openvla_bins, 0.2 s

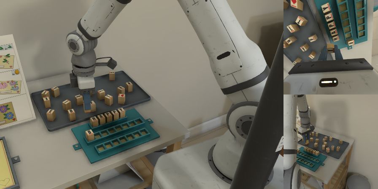R -182 30 958, -4 82 57, 28 56 -78, 23. Base. Camera 670, 5 -82 -57

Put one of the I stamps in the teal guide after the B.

146 150 105 128 109 116 32 128 128 128
